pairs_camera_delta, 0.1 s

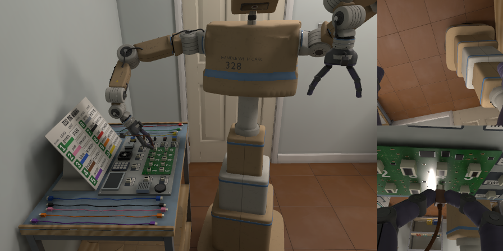R -178 97 1399, 61 72 33, 5 -45 89, 6, tips 0 -12 145, 0 11 146. L 482 -109 965, 5 89 45, -96 -8 26, 126, tips 0 75 146, 0 -74 147. Base. Camera 772, -5 -89 -45

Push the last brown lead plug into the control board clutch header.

R: position x=+0 y=+0 z=+0 rotation rx=+0.1 ry=-0.8 rz=+0.0 grip=-6 thumb thumb_x=+0 thumb_y=+15 thumb_z=-7 index index_x=+0 index_y=-20 index_z=-9 | L: position x=+0 y=+0 z=+0 | base forward=+0 left=+0 turn_left=+0.0
